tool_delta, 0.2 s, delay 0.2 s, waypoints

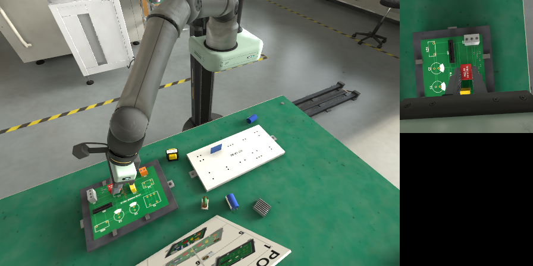R -229 508 238, -37 91 -20, -46 1 89, 19. Camera 578, 1 76 65, 100 -2 0

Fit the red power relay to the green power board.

R499500503500500500481
